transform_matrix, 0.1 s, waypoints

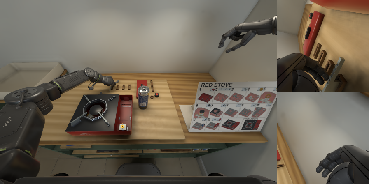R 523 -359 408, 26 16 -95, 81 51 30, 20, tips 13 23 104, 20 56 106, 5 56 105, -8 34 56, -18 33 50. L 669 218 51, 47 0 -88, -1 100 0, 22, tips 13 -22 105, 20 -57 106, 6 -56 105, -9 -34 56, -18 -33 50. Base. Head 0 48. Camera 133 -1 567, 67 0 -74, 0 -100 0
right matrix: -0.533 0.806 0.257 0.523 0.846 0.508 0.164 -0.359 0.002 0.304 -0.953 0.408; gripper: 0.020; thumb: 0.013 0.023 0.104; index: 0.020 0.056 0.106; middle: 0.005 0.056 0.105; ring: -0.008 0.034 0.056; little: -0.018 0.033 0.050
left matrix: -0.884 -0.006 0.468 0.669 -0.004 1.000 0.004 0.218 -0.468 0.002 -0.884 0.051; gripper: 0.022; thumb: 0.013 -0.022 0.105; index: 0.020 -0.057 0.106; middle: 0.006 -0.056 0.105; ring: -0.009 -0.034 0.056; little: -0.018 -0.033 0.050
base: 0.000 0.000 0.000
head: -0.001 0.836

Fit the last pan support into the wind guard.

right matrix: -0.535 0.805 0.258 0.523 0.845 0.510 0.162 -0.359 -0.002 0.305 -0.952 0.408; gripper: 0.019; middle: 0.006 0.056 0.105; little: -0.017 0.033 0.050
left matrix: -0.878 -0.017 0.478 0.668 -0.009 1.000 0.018 0.218 -0.478 0.012 -0.878 0.047; thumb: 0.012 -0.022 0.105; index: 0.020 -0.056 0.106; ring: -0.009 -0.034 0.055; little: -0.017 -0.033 0.050
head: -0.013 0.836
